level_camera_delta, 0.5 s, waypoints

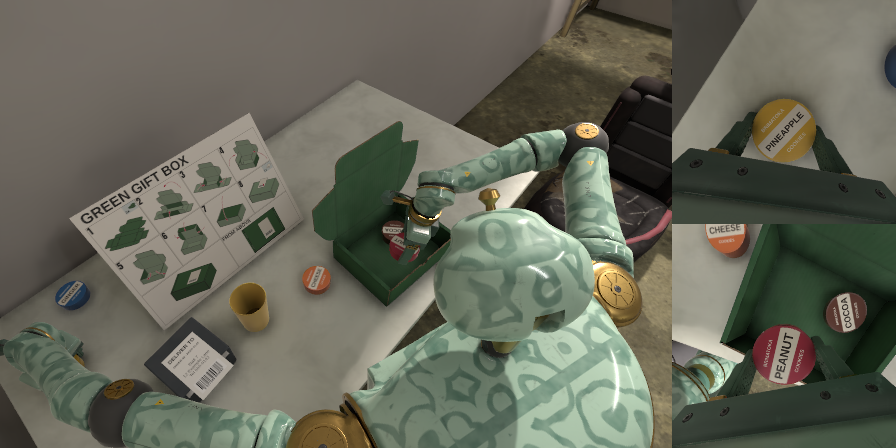R 157 812 566, -19 98 0, 16 3 99, 72. L -628 916 305, -31 94 12, 36 0 93, 72. Base. Camera 1835, -1 79 62, 100 1 0

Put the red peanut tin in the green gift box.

R552513562502505498490 L500501500501500500490 B500500500
